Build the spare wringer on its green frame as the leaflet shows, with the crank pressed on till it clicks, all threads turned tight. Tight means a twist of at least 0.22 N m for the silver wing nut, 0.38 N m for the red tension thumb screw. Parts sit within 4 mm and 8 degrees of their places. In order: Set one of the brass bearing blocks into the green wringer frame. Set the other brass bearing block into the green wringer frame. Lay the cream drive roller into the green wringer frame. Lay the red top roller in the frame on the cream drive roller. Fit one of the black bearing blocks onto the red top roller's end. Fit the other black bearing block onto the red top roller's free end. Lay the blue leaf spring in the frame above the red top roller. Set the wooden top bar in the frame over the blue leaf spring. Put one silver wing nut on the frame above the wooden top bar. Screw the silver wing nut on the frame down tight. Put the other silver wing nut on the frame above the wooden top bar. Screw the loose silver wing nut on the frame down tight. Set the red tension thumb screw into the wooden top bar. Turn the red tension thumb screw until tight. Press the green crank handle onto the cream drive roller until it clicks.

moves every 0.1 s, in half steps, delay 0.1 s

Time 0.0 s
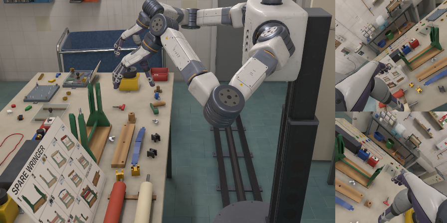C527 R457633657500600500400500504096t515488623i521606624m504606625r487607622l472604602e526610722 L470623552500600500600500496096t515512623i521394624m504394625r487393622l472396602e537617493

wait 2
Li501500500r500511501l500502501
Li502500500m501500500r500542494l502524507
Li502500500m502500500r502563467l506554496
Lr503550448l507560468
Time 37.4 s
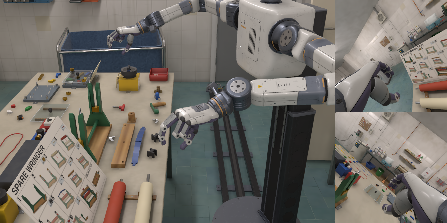C527 R440635693451587491415450485052t515513624i524580625m507580625r490540566l478539559e548594754 L498635480453586482581550530052t515487624i524420625m507419625r490460566l478461559e622596482

B494476428
B495479435
B497481444
B499485454
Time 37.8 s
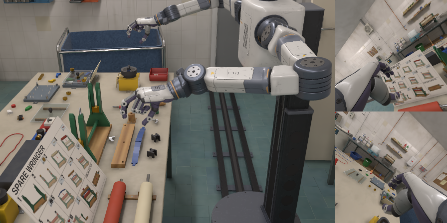C527 R458636737450587501413450503052t515513624i524580625m507580625r490540566l478539559e577594774 L470635517450587492586550512052t515487624i524420625m507419625r490460566l478461559e592596492

B500489468
B500494482
hold
hold
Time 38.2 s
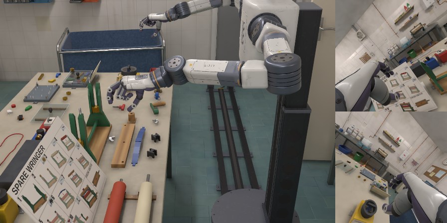C527 R470636758451587506414450512052t515513624i524580625m507580625r490540566l478539559e592594782 L459635538450586498586550503052t515487624i524420625m507419625r490460566l478461559e577596500

hold
hold
hold
hold
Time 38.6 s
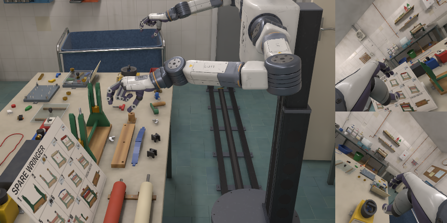C527 R470635757451587507414450512052t515513624i524580625m507580625r490540566l478539559e591594782 L459635537450586498586550503052t515487624i524420625m507419625r490460566l478461559e577596500

hold
hold
hold
hold
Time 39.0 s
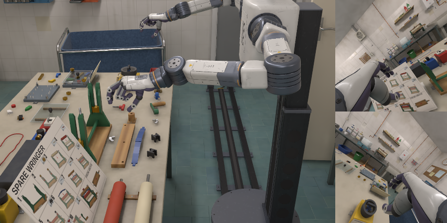C527 R470635757451587507414450512052t515513624i524580625m507580625r490540566l478539559e592594782 L459635537450586498586550503052t515487624i524420625m507419625r490460566l478461559e577596500

hold
Lt500502501i500497501r500500501
Lt500509501i499489501m499493501r500503509l501501504
Lt500518500i498484501m498484501r498490538l501501523
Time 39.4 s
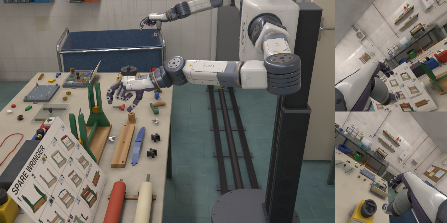C527 R470635757451587507414450512052t515513624i524580625m507580625r490540566l478539559e592594782 L459635537450586498586550503055t515488625i524417626m507419625r490460567l478461559e577596500

Lt500521498i498480498m498478500r496464553l498480545
Lt500516498i498486498m498482499r497437542l491446541
Lr499446517l492441519
Lr501472502l496461499
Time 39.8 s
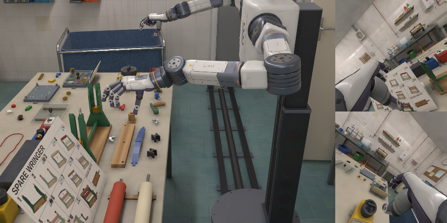C527 R470635757451587507414450512052t515513624i524580625m507580625r490540566l478539559e592594782 L459635537450586498586550503096t515511623i521395624m504396626r486414624l474426610e577596500

Lr501487498l500483494
L501502498t500496501i500504501m500505500r500501498l501503502
L505516487500500496500t500485501i500511500m500512500r500508499l501508504
L509536471500500491500t500485501i500510500m500512500r500510499l500505502
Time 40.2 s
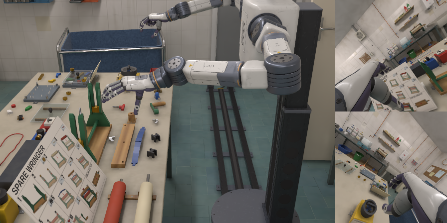C527 R470635757451587507414450512052t515513624i524580625m507580625r490540566l478539559e592594782 L459635537450586498586550503096t515511623i521398625m504395625r488396622l472401605e577596500

L513560453500502487500t500488500i500507499m500512500r500511500l500504501
L518576439500502482500t500496500m500505500r500505500l500502501
L520586431499504479500t500498500i500504500m500505500r500504500
L518586431499504479500t500495500i500502500m500501500r500502500
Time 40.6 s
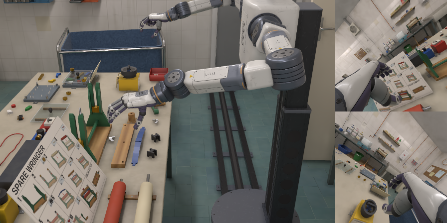C527 R470635757451587507414450512052t515513624i524580625m507580625r490540566l478539559e592594782 L462647529458591499591542502070t515495624i521409626m504410625r488410622l472409608e579593500

L516590430500504478500t500499500i500502500m500502500
L515592431499502477500t500495500i500502500m500502500
L515590431499502477500t500502500i500501500m500501500
L517590432499504477500
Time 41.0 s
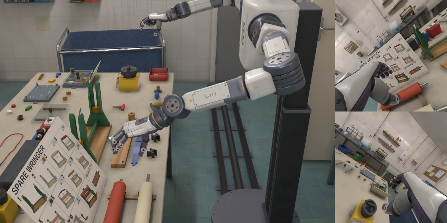C527 R470635757451587507414450512052t515513624i524580625m507580625r490540566l478539559e592594782 L467668512474597499597526500064t515491625i521412626m504412625r488411622l472410609e578596500

L515590431499504479500
L515590433499504479500
L515588433499504479500
L514582438499504479500
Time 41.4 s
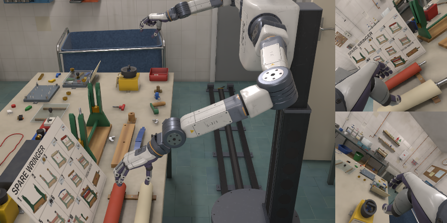C527 R470635757451587507414450512052t515513624i524580625m507580625r490540566l478539559e592594782 L471687498490599500599510498066t515494625i521412626m504412625r488412622l472410609e575607501

L512564452498504486500
L509544469498502490500
L507522483498500495500
hold
